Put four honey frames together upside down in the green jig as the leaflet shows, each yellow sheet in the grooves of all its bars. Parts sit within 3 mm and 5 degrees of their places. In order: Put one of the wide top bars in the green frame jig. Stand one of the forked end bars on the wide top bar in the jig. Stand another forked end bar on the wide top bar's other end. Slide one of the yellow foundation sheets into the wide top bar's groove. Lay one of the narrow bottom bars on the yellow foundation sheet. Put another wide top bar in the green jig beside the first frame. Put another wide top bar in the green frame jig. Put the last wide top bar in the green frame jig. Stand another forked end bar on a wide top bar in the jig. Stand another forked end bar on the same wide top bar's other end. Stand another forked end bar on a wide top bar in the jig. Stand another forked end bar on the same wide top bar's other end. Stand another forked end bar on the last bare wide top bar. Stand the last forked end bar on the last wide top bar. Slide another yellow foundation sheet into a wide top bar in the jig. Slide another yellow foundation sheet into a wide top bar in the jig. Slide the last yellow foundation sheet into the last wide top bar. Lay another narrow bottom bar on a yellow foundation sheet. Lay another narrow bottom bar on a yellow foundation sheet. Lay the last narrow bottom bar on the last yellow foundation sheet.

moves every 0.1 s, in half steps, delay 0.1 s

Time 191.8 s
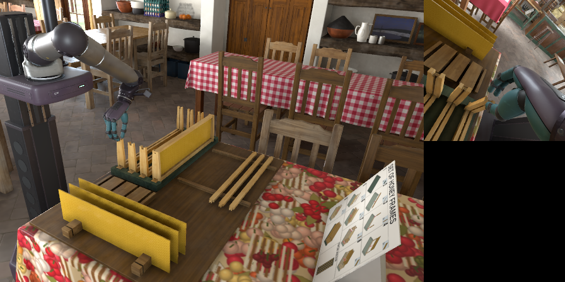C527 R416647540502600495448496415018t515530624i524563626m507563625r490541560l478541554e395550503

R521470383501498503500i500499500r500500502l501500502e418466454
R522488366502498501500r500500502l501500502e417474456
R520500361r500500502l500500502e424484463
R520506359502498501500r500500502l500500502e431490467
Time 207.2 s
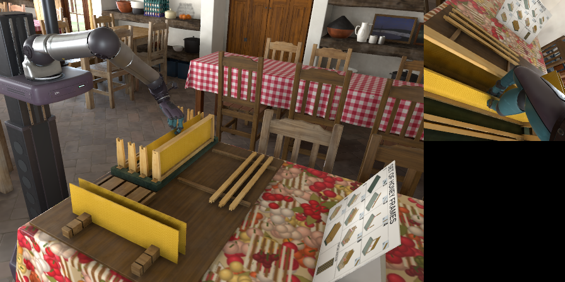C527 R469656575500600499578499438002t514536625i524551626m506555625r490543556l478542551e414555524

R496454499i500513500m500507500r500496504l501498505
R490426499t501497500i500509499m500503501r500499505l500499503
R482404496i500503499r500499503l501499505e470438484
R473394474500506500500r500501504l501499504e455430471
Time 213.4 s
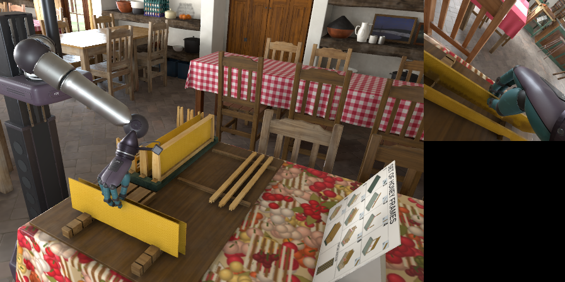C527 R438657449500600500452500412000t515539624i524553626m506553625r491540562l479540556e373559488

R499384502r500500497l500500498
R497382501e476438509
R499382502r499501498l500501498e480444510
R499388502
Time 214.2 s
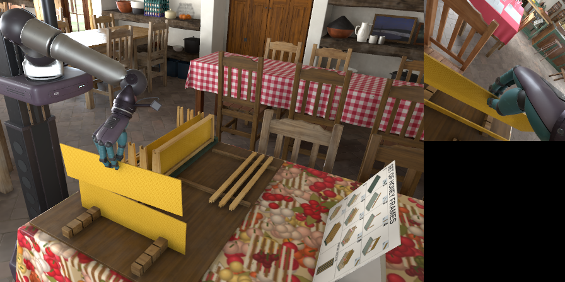C527 R438622449500600500453500412000t515539624i525552625m507553626r490541557l478541552e366539491

Rt502513495r500501499
hold
hold
R501488523499494502500
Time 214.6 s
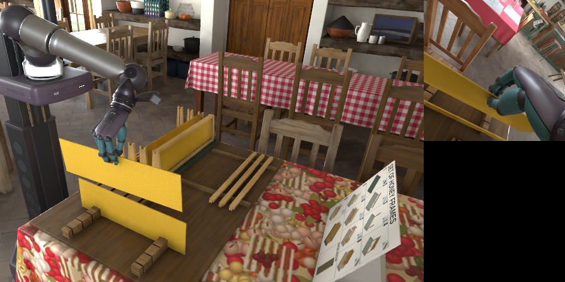C527 R438620449500600500452500412000t516539624i525552626m507553626r490542556l478542551e366539491

R504478547499484502500
R508470585499470502500
R510472613500460500500
R514480633500456500500
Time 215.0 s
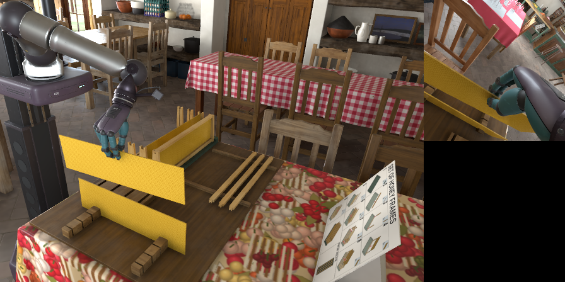C527 R439617457499600499461499408000t516539624i525552626m507553626r490542556l478542551e364533493

R515488642499454502500e492464518
R518494647499454502500
R520498647499452502500
R520500647500452500500
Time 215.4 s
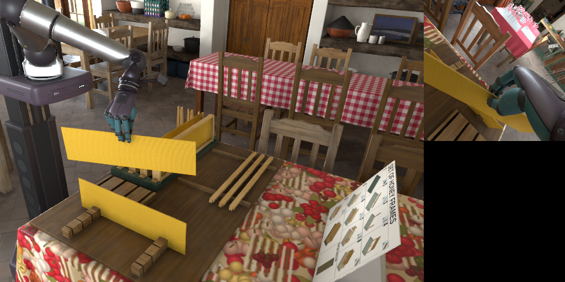C527 R441615476499600499483498401000t516539624i525552626m507553626r490542556l478542551e363528496

R518500647499452502500e523482520
R518500647499452502500e529488520
R518500647501452503500
R520500647500452500500
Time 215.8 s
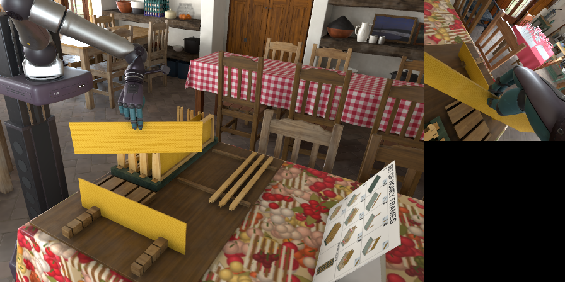C527 R445615500499600498510498401000t516539624i525552626m507553626r490542556l478542551e366525499

R518500647500454500500
R518500647500454500500e552498527
R518500647499454502500e558504529
R518500645500452500500e561508532
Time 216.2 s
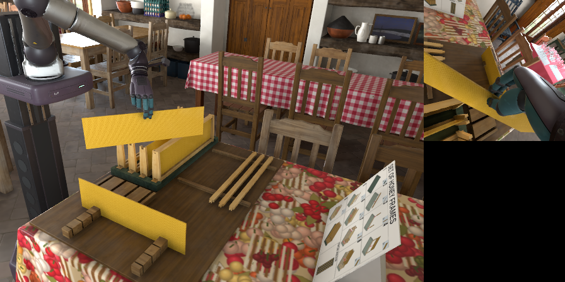C527 R449616527499600497539497408000t516539624i525552626m507553626r490542556l478542551e376523505

R518502647500452500500e564508537
R518500645500452500500e566508544
R518500647500452500500e569512548
R516500646498452499500e569514552
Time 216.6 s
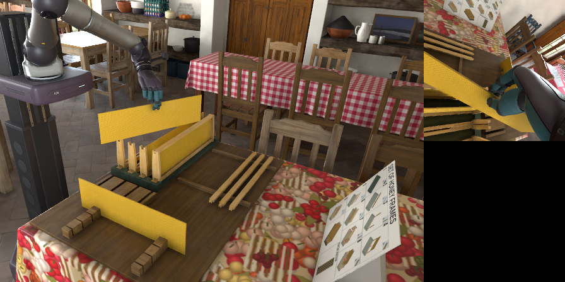C527 R452616547499600496559497419000t516539624i525552626m507553626r490542556l478542551e384524510

R516502644498454499500e569516554
R512508637498454499500m499493496r500501499e566520555
R508516625500458500500
R503528589500470500500
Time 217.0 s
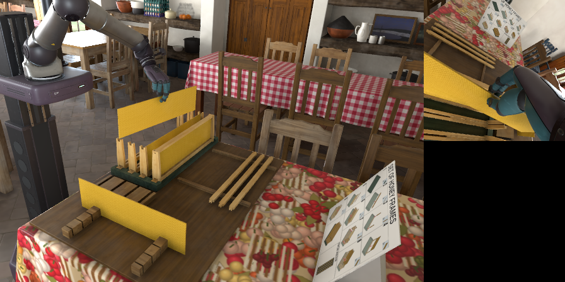C527 R455617571500600495578496438000t516539624i525552626m507553625r490542556l478542551e395526518

R498536552503482499500
R495528522
hold
hold
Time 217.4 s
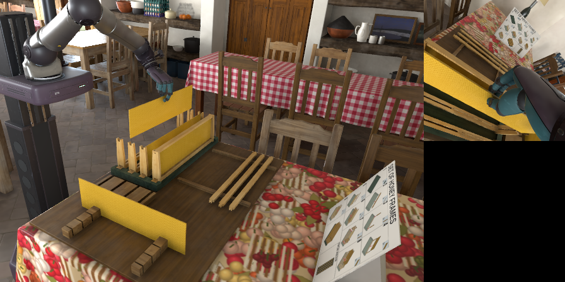C527 R456622583501600495586496449000t516539624i525552626m506553625r490543556l478542551e402530524

R496500501500500500500
hold
hold
R498498499498498499500
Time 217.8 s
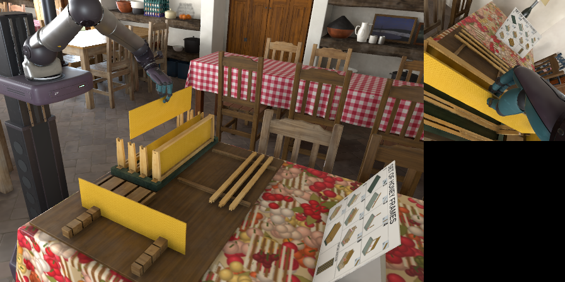C527 R455623583501600495586496449000t516539624i525552626m506553625r490543556l478542551e402530524

R496498499499496497500
R496500499499496496500
R496502499
R498506499
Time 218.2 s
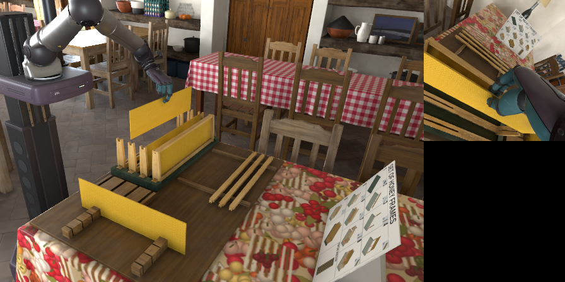C527 R455623583502600495587495450000t516539624i525552626m506553625r490543556l478542551e402530524

R498510499
R498512499
R496510499
R498510499
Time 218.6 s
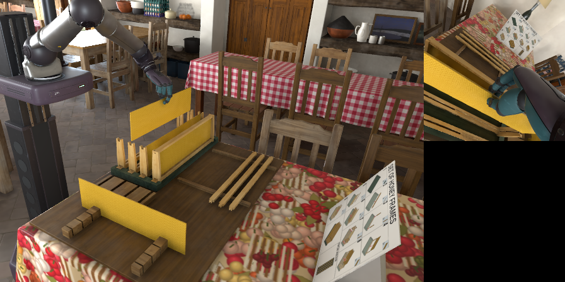C527 R455625583503600495587495451000t516539624i525552626m506553625r490543556l478542551e403531524

R498510499498500499500
R497510501
R499506502
R499506504500500500500
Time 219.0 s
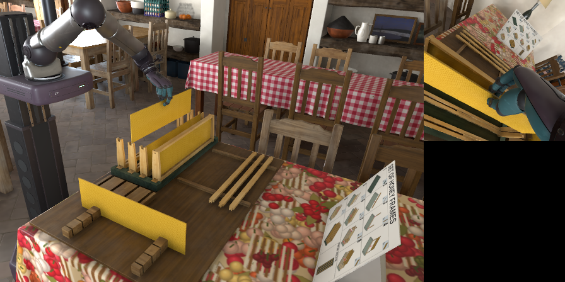C527 R456627583503600494587494451000t516539624i525552626m506553625r490543556l478542551e404532525

R497506501
R496508499503500499500
R495508496
R496506494503500499500
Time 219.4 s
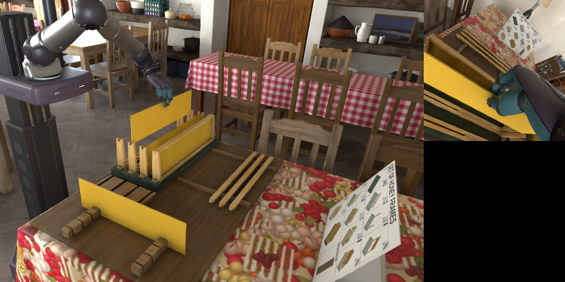C527 R456628583503600494587494451000t516539624i525552626m506553625r490543556l478542551e405533525

hold
hold
R496498499
hold
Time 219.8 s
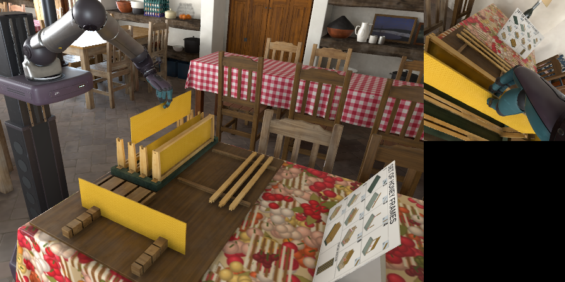C527 R455629583504600495587495451000t516539624i525552626m506553625r490543556l478542551e405533524

hold
hold
hold
R495498496
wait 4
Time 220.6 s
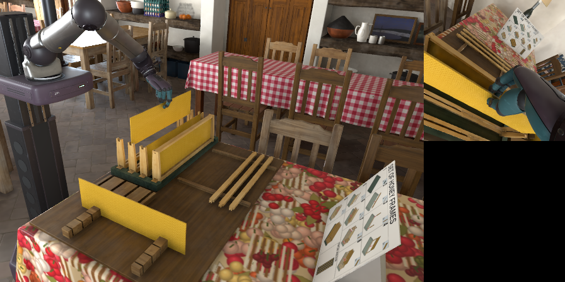C527 R455629583504600495587495451000t516539624i525552626m506553625r490543556l478542551e404533524

R498514499e509518497
R498534499
R496554499
R496564499501500498500
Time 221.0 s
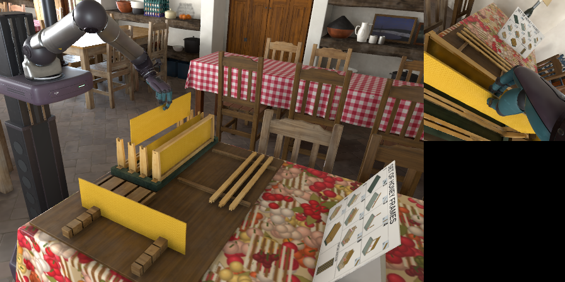C527 R455632582504600495587495451000t516539624i525552626m506553625r490543556l478542551e406535524

R497568501
R498570499
R496572499e526556504
R496570499
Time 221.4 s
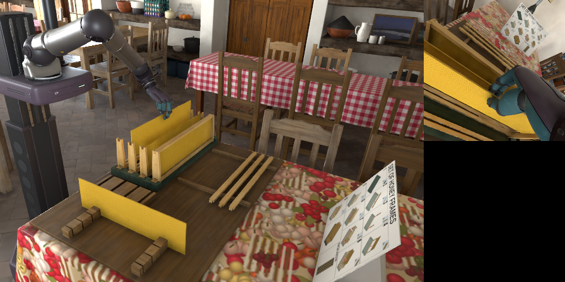C527 R455645583504600496587494451000t516539624i525552626m506553625r490543556l478542551e411544526

R496562499
R498550499501500498500
R497538501
R496526501
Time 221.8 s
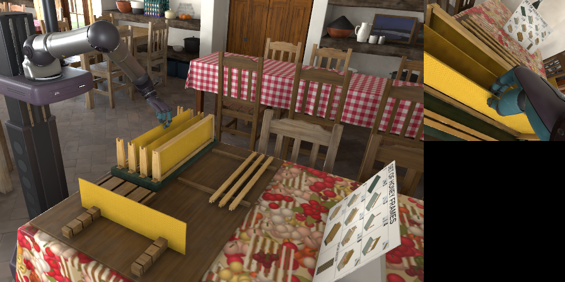C527 R455654583505600496587494451000t516539624i525552626m506553625r490543556l478542551e414551527

R496514499
hold
R498500499
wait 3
Rt502510497i498494498m500495498
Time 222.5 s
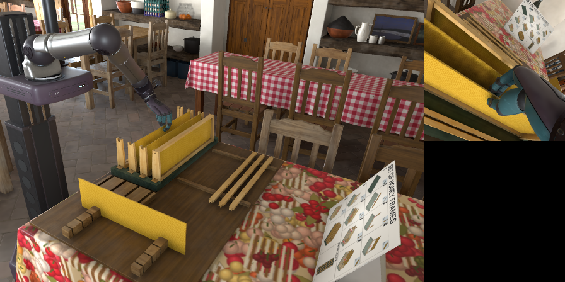C527 R455656583505600496587494451000t516539624i524552626m507553625r490543556l478542551e415553527

R498498499t501503499i499498499m500498499
R498496499t500499500i500501500m500501500
R498492499t500497500i500503500m500503500
R496476499t500495500i500505500m500505500
R496456499t500492500i500509500m500508500r500498504l501498502
R496432499500508500500t500495500i500507500r500499503l501497503e482458490
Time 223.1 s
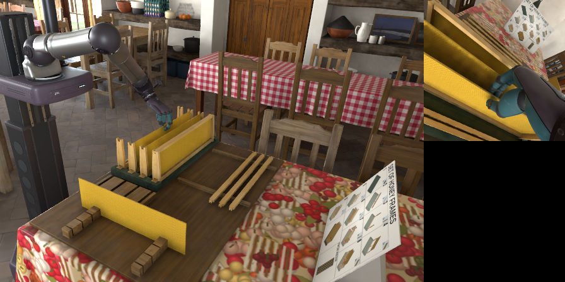C527 R455655583505600496587494451007t516535624i524557626m507557625r490543556l478542551e414552527

R494420492502518501500r500498506l500498505
R497430459502530501500
R497452419502540501500
R498476384501544503500i499500500r500500502l501500502e455478445
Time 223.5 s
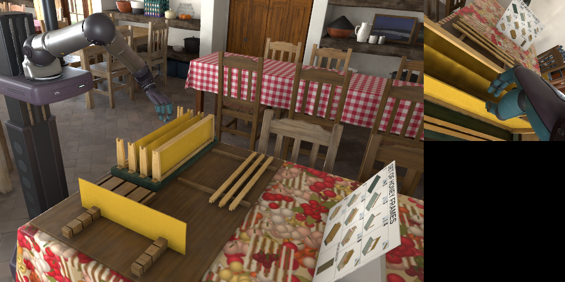C527 R455643578504600496579494439016t516531624i524562626m507562625r490540562l478539556e409543523

R499488367501544503500r500500502e449486437
R501496361501544503500r500500502l500500502e447492437
R501498360500544500500r500500502l500500502e446492440
R501498360500544500500r500500502e446494445
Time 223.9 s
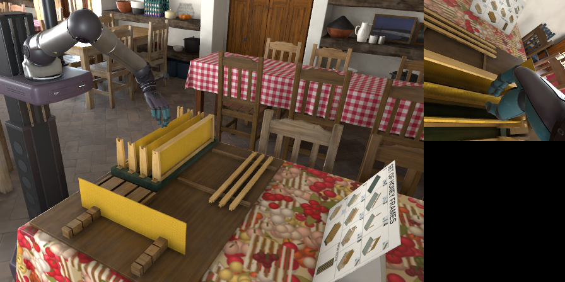C527 R455641559502600496564496424017t516531624i523562626m507562625r490540564l479539558e403541516

R499498359500542500500e447496449
R501498360500542500500e448498452
R501498360502542501500
R501498360502542501500
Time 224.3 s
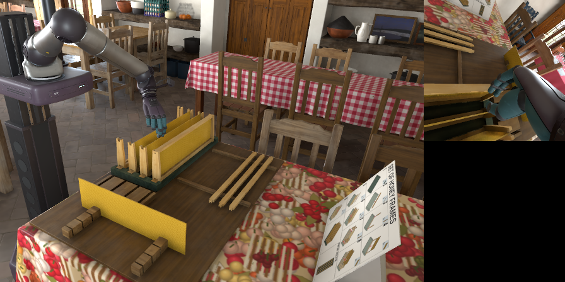C527 R456641536501600497544496410017t516531624i523562626m507562625r490540566l479539560e394541507

R501498360502544501500
R501498360500542500500e464510467
R501498360500542500500e468516469
R501500360500542500500
